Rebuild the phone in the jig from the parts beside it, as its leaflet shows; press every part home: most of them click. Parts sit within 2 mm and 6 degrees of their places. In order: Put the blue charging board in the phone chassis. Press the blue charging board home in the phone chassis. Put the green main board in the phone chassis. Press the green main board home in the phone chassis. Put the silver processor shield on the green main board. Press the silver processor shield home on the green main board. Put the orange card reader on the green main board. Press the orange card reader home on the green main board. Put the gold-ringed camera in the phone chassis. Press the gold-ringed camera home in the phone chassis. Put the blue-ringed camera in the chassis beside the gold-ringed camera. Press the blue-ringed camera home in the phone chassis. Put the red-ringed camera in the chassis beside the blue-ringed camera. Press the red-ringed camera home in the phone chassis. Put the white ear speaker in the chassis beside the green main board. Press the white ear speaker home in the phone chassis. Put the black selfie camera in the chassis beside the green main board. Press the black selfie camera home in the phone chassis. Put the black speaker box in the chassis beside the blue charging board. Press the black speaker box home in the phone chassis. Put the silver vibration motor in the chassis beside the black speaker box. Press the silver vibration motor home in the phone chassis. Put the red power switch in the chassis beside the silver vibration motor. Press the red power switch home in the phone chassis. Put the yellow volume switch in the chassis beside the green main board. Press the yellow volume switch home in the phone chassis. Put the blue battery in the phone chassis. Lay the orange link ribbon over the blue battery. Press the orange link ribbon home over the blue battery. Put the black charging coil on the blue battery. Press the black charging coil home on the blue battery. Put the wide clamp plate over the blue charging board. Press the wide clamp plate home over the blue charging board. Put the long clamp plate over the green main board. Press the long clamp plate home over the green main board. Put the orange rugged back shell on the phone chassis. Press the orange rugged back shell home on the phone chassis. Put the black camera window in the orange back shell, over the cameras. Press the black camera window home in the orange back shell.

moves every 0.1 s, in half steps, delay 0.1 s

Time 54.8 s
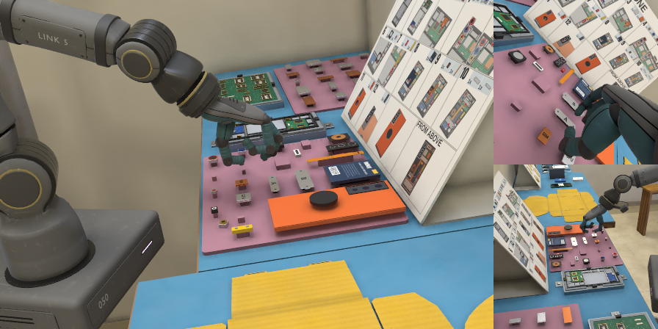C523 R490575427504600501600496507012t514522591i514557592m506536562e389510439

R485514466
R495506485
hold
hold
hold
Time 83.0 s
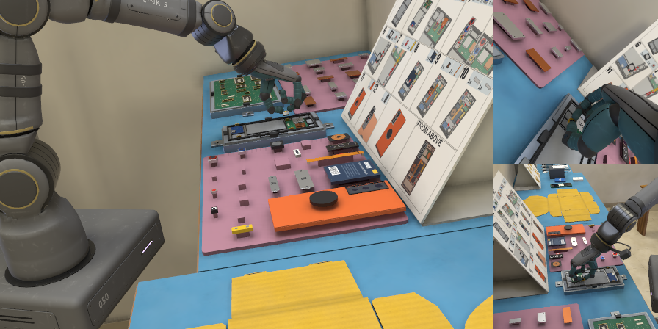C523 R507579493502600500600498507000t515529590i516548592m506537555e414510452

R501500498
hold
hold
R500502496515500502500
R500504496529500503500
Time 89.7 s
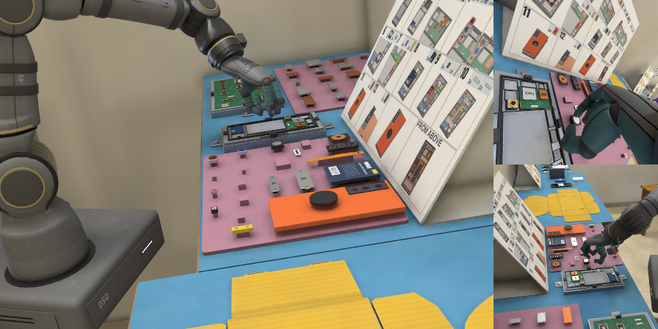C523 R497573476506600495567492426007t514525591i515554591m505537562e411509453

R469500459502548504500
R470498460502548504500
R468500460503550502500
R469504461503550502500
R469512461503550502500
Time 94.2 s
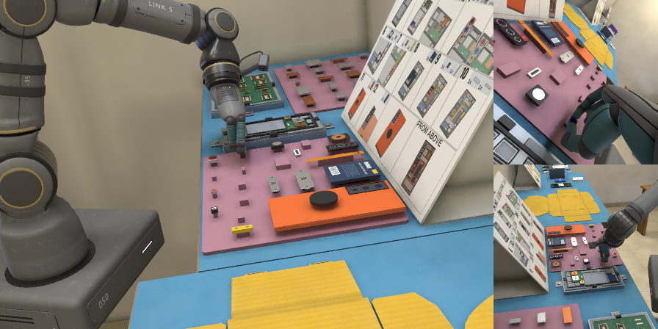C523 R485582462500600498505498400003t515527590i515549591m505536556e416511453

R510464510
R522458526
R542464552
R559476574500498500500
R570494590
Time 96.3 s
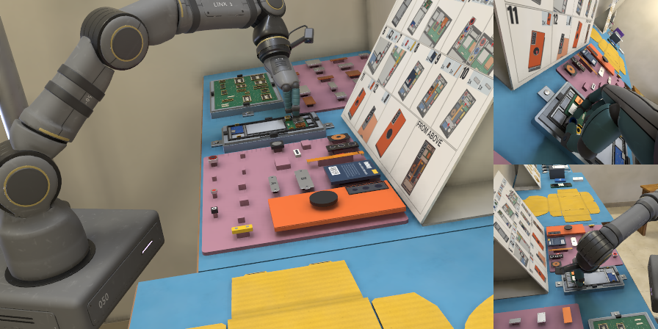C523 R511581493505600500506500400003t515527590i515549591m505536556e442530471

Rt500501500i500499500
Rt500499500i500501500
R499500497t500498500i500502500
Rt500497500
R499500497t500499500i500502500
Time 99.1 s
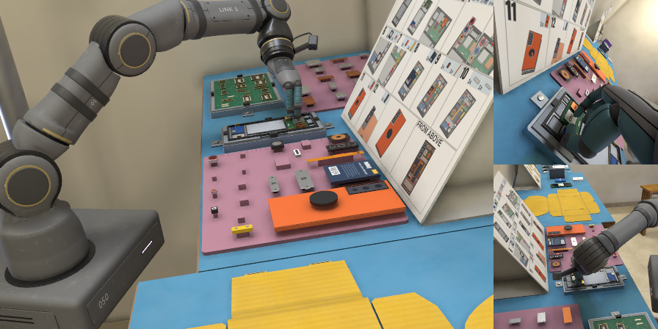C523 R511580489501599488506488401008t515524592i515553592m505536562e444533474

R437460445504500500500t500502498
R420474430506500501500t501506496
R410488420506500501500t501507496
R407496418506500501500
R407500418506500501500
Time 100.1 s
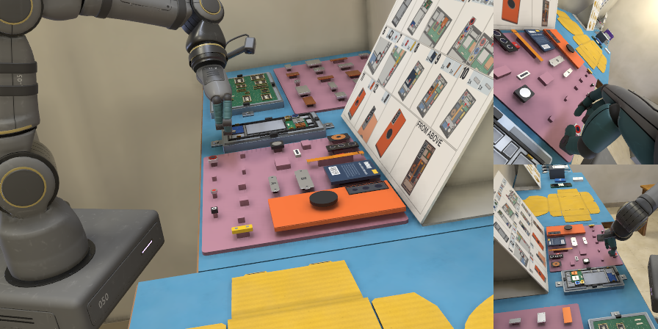C523 R479574463501600495507495400009t514524590i515555592m505536562e409509452

R473512475503500502500
R490506490
hold
hold
hold
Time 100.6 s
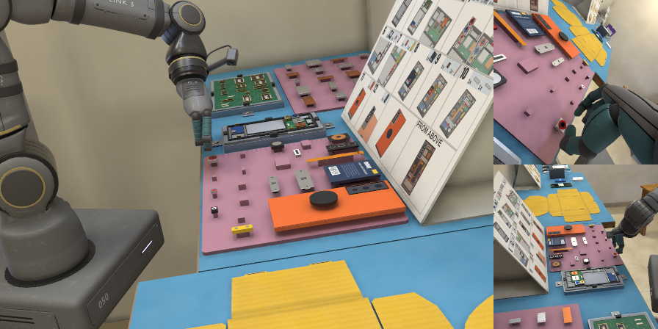C523 R473577457500600498506498400009t514524590i515555592m505536562e402508449

R501514498
R501528498
R501532498
R503528499
R501518498
R501512498
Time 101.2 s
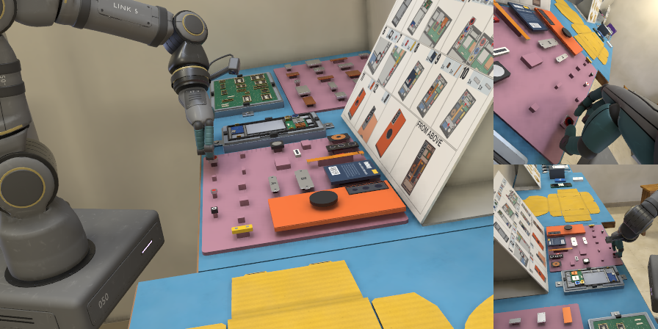C523 R473581457500600497506497400009t514524590i515555592m505536562e404508449

hold
hold
hold
Rt500504500i500495500
hold
Ri500495500
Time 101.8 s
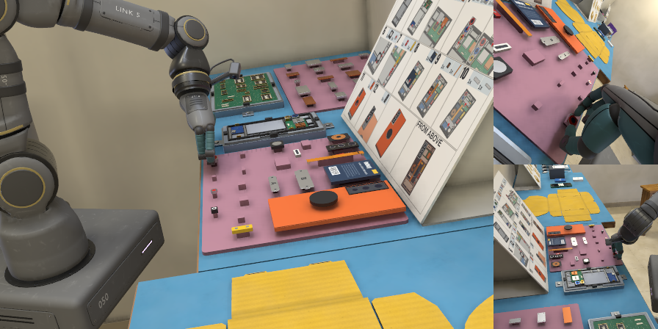C523 R473583457500600498506498400008t514524590i515554592m505536562e404508449

Rt500499500i500499500
Rt500500499i500498499
Rt501501499i501497498m500500498
Rt501503498i501496498m500500497
hold
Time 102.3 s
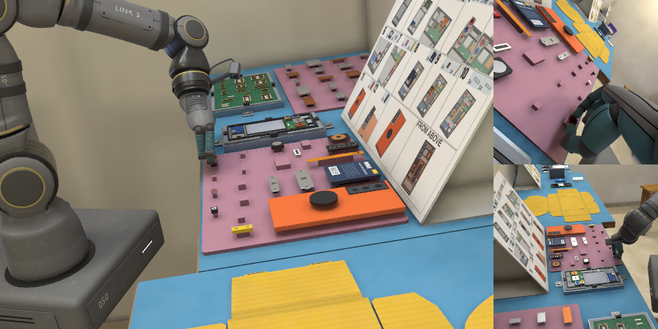C523 R473583457500600498506498400005t514526590i515551592m505536562e404508449

Rt500503499m500500497
Rm500500497
hold
Rm500500498
hold
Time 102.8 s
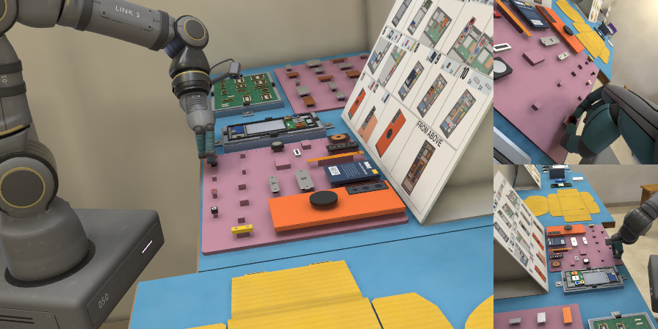C523 R473583457500600498506498400005t515526590i515550591m505536557e404508449

R501494498
R501488498t500504499m500501499
R501480498
R502472501
R513464510
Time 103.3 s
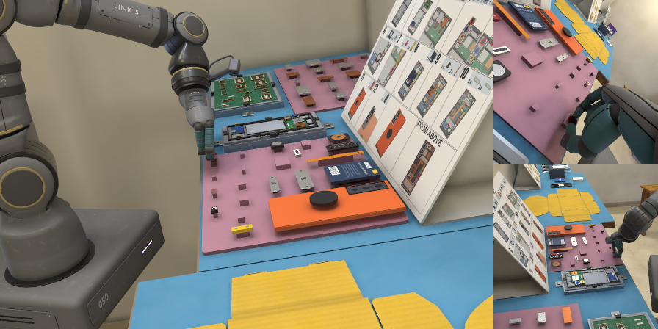C523 R473581457500600498506498400005t515526590i515551591m505537555e404508449

R528456523
R555460548
R578468569
R595486583
R599500588
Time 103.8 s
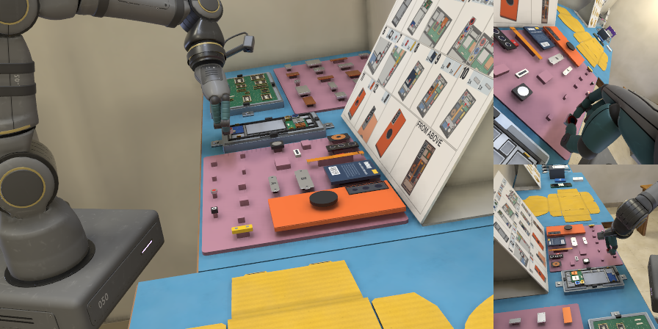C523 R482573466500600497506497400005t515526590i515551591m505537555e410509452

R601510589
R601514589
R603516590
R599518588
R586522575
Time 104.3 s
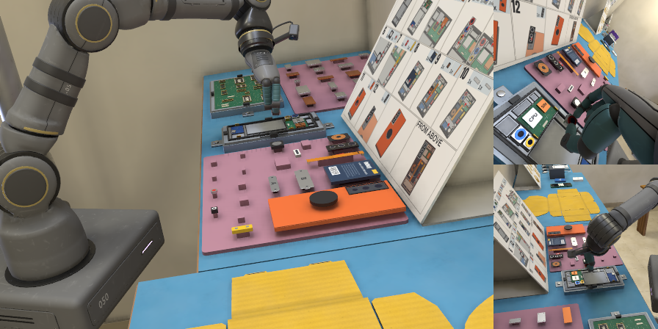C523 R503575484499600497506497400005t515526590i515551591m505537555e433520464

R566524557
R541518533
hold
hold
hold
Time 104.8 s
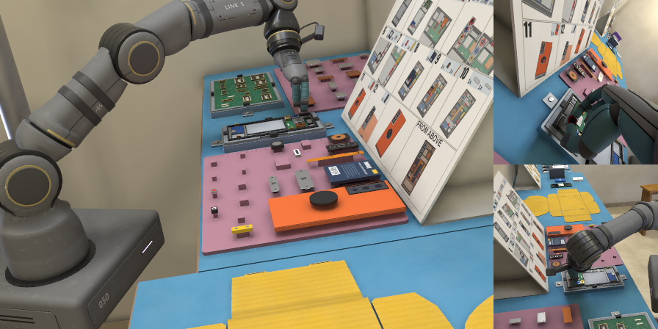C523 R514579494500600497506498400005t515526590i515551591m505537555e446537475

hold
R499506497505502496500
R499514497509504492500
R499516497509504492500
R498512499506504494500
R499506497
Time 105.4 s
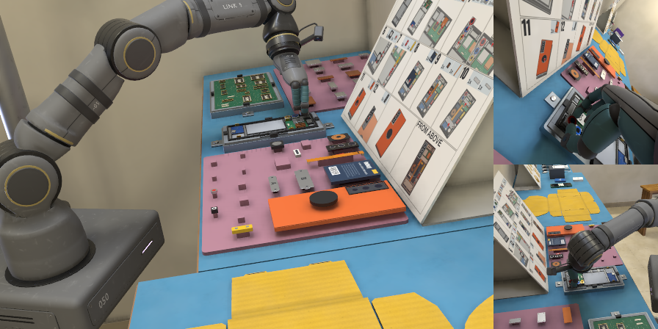C523 R514580494503600501505501400005t515526590i515551591m505537555e445535473

R499504497t501503499i500498500
Rt500501500i500499500
Rt500499500i500501500
Rt500498500i500502500
Rt500498500i500503500
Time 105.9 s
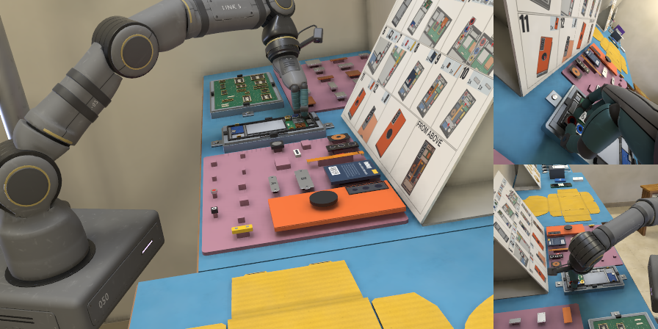C523 R514581494505600502504501400005t515526591i515550591m505537555e445534473

Rt500498500
Rt500499500
hold
Ri500502501
hold
Ri499502501
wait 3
R501492498496500502500
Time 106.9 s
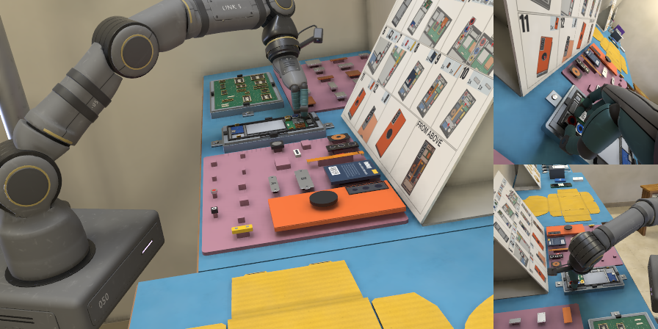C523 R514581494505600502504501400009t515524591i515553591m505537555e445534473

R502486497491500504500
R504486486481500505500i500502500m500500501
R504492472475500507500i500501500m500499504
R504500472479500504500m500500505
R504506481i500499500m500500505
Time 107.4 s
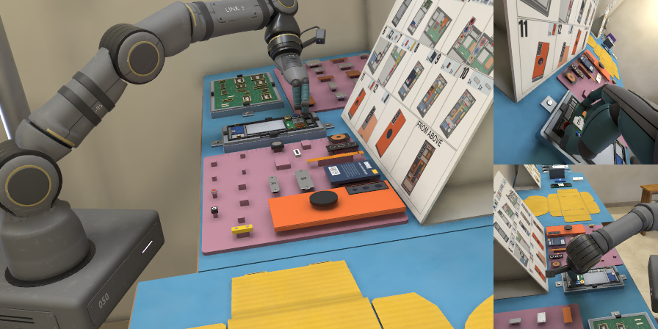C523 R515580491501600491504491400009t515524591i515555592m505537557e446538475

R501510494
R500516500499500502500m500500502
R501520503
R501524503t500500501
hold
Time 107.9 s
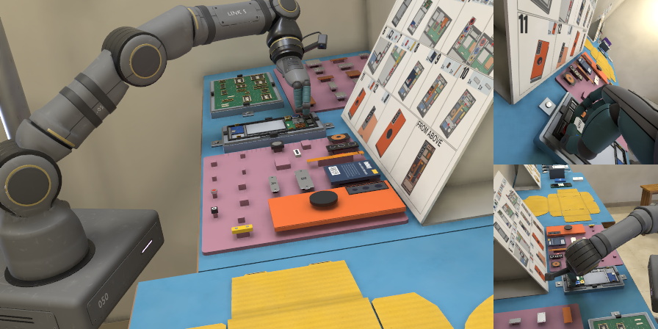C523 R515581490501599488504488401008t515525588i515554592m505537562e447539476

R501520498t500498504
hold
Rt500496506
R502518497
Rt499495507
R501508494t499494507
R502492489t499493507
R502474485499492502500t500497503i500499499m500500501
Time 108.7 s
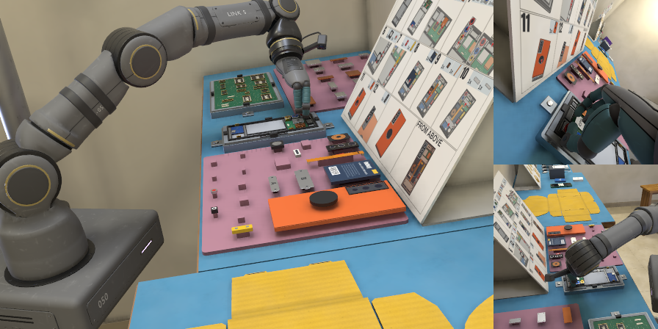C523 R515581490501599489504489401006t515527588i515554592m505537562e447539476

R499460481500476500500t500505498i501493497m500500499
R497456477501460498500t502515491i503486493m500500497
R493466468503452499500t503522486i504481488
R492480463502448501500t500497502i499504503m500500502
R491492460503448502500t499493503i498508505
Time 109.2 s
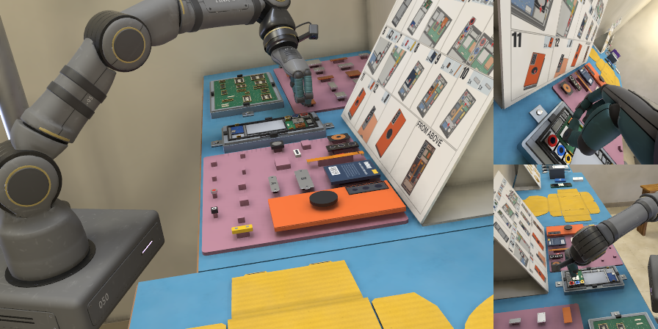C523 R515575487503599489521489403000t516534586i517544587m505537559e441529471

R491496460503448502500t499493503
R491498460503448502500t499496502
R491498460503450502500
R492498458503450502500t500499501
R492498458502450501500
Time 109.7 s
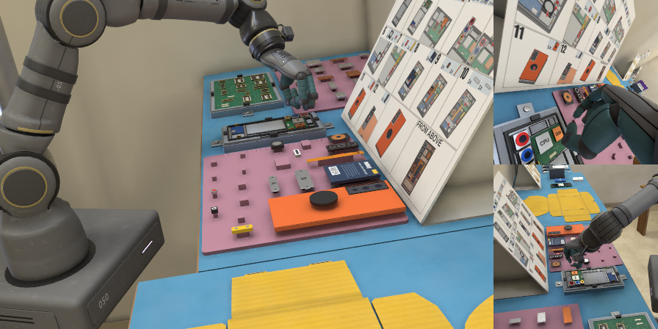C523 R513574479505600493556491417004t515528590i515552592m505537563e429517460

R493498457502448501500
R492500458502448501500
R492500458502448504500
R492500458502450504500
R492500458502450504500
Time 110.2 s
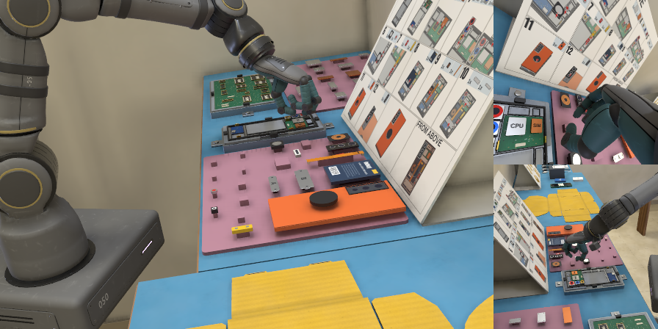C523 R511574471505600496582493443005t515527591i515552592m505537563e417511453

R492502458502450501500
R492508458501448503500
R493512457501448503500
R495514458502448504500
R495516460501448503500
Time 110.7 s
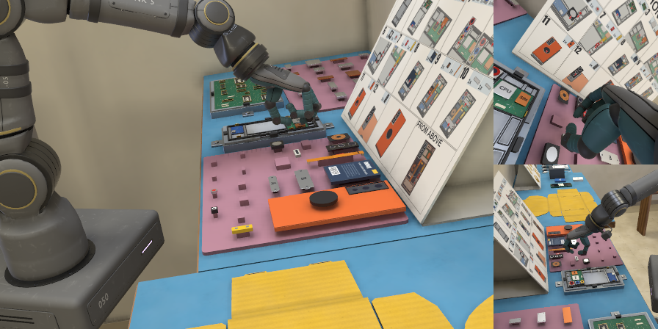C523 R509575463504600498597496476005t515527591i515552592m505537563e408509448

R496520467501448503500
R497520477499458502500
R501512487500472500500
hold
hold
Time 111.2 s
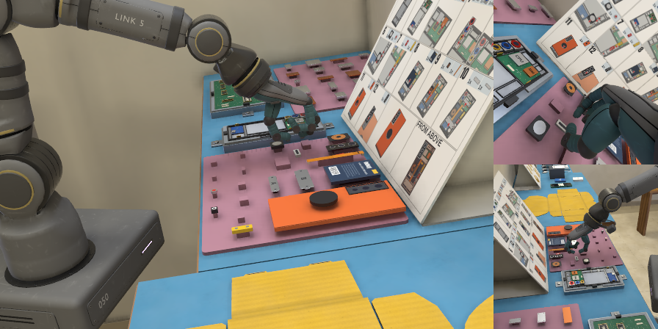C523 R508579457503600500600497508005t515527591i515552592m505537563e407508447

hold
hold
R498514499
R498528499
R500534500
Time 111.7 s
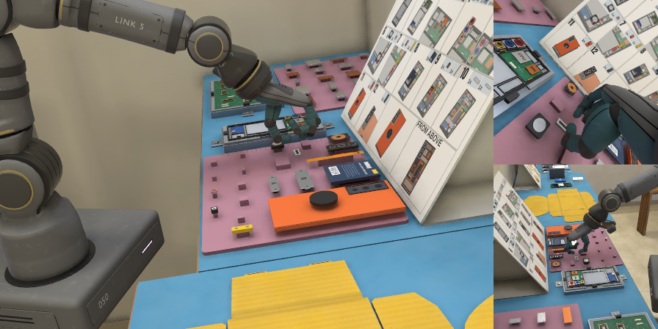C523 R508580457503600500599497510005t515527591i515552592m505537563e407508447

R501528498
R501518498
R501512498
hold
hold
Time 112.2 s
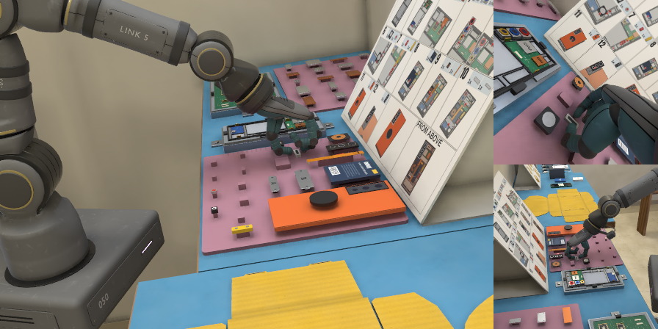C523 R508585457503600500599497510005t515527591i515552592m505537563e409509447

hold
Rt500505500i500495500
hold
Rt500505500
Rt500501500i500497500
Rt500500499i500498499m500500499
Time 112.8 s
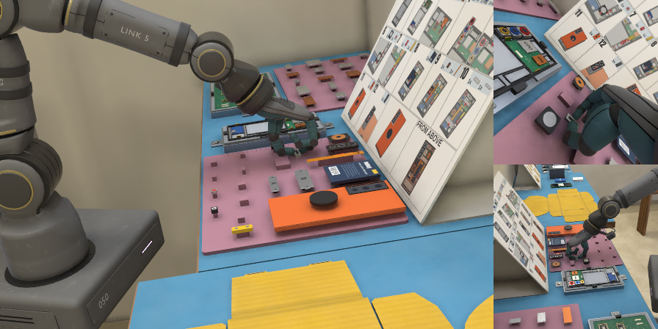C523 R508585457503600500599497510000t515530591i515548592m505537563e409509447

Rt501502498i501497498m500500497
hold
Rt501504498i501496498m500500497
Rm500500497
hold
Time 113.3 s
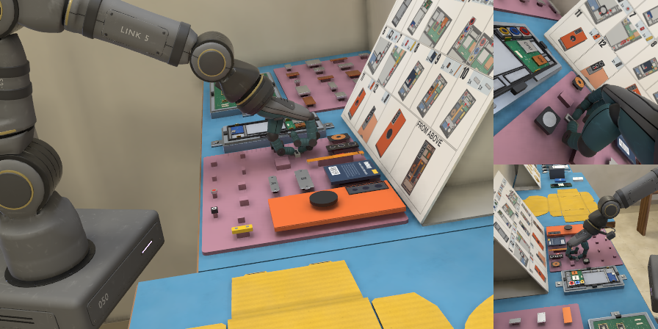C523 R508585457503600500599497510000t515530590i516548592m506537559e409509447

Rm500500497
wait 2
R501494498
R501488498
R501478498
R499472502
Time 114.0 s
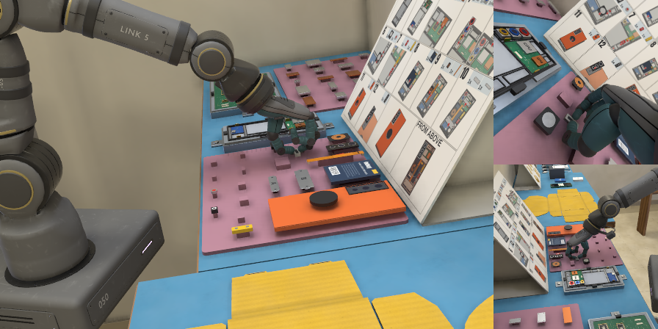C523 R509584457503600500599497510000t515530590i516547592m506537556e409509447

R503462515500502500500
R509456536
R519462567500504500500
R526474594
R530492615
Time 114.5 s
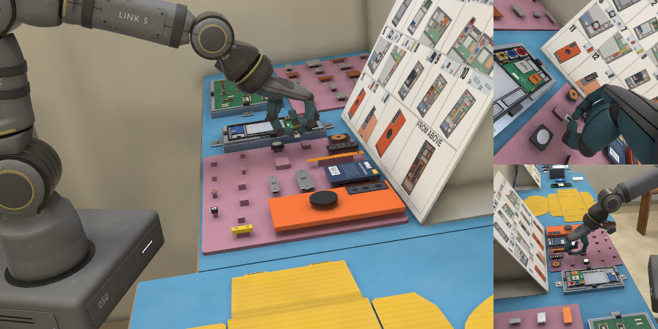C523 R510577462503600500600497509000t515530590i516547592m506537556e408509447

R533504619500502500500
R529516605
R522522582501504498500
R515516550
R507508525
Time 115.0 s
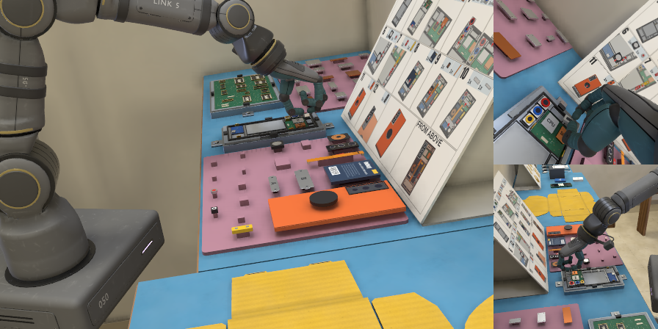C523 R516578484502600499600498507000t515530590i516547592m506537556e418511452

hold
R500500500
hold
hold
R500502496514502504500
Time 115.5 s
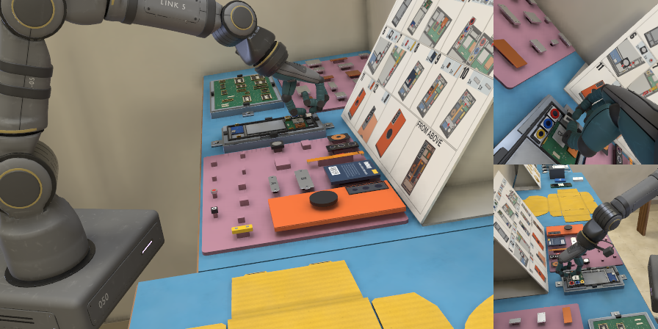C523 R517579487503600500600497506000t515530590i516547592m506537556e420512453

R501506494529504505500
R502508492540506507500
R502508492543506506500
R502506492530504504500
R501506494518502501500
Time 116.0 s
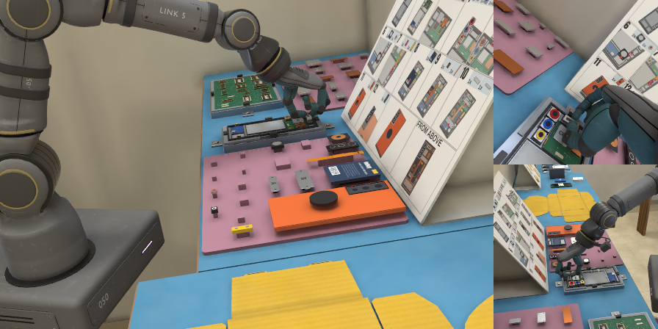C523 R517580487500598518600499503000t515530590i516547592m506537556e420511451

R501504498
R500504500t500503499i500497499m500500499
Rt500501500i500499500
Rt500499500i500501500m500500501
Rt500498500m500500501
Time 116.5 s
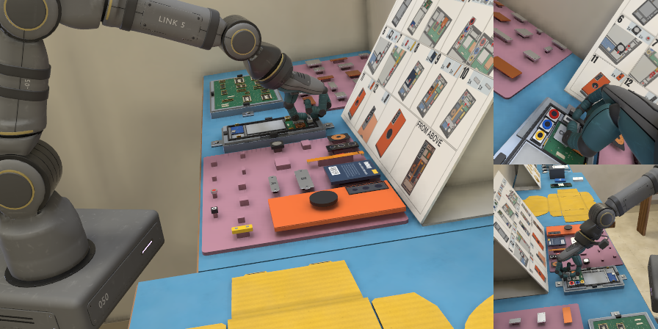C523 R517581487500597525600499502000t515530590i515547592m506537555e420511450

Rt500497500i500502500
Ri500503500
Rt500496501
hold
hold
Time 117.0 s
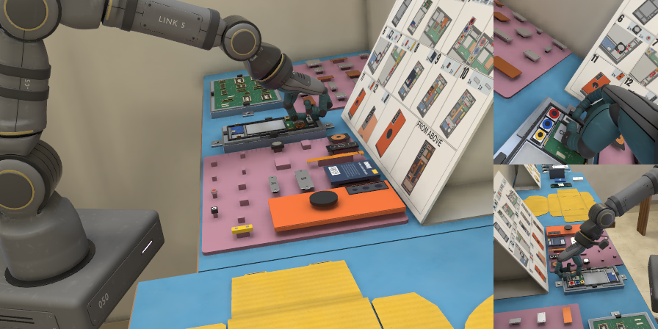C523 R517581487500597525600500502003t515528590i516551592m506537556e420511450

Rt500497501
hold
Rt500497501
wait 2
R500496500491500495500
R500492500483502490500
R505492503476502486500t499498502
R512494503472502484500t499500501i500501500
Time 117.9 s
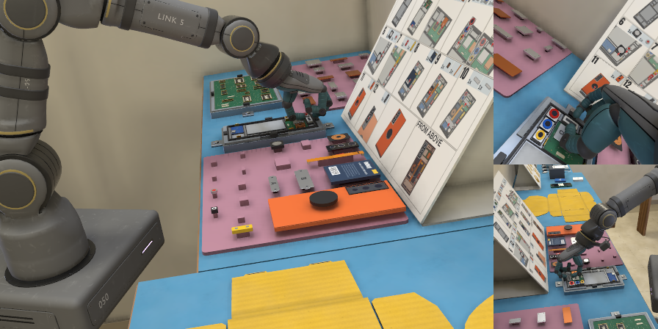C523 R517581487503598520600497502006t515525591i516551592m506537556e419511450

R517496503471502483500t499502500m500500503
R519498504472502481500m500500505
R515500502479502485500t500502499i499500500
R509504501m500500503
R503510499m500500502
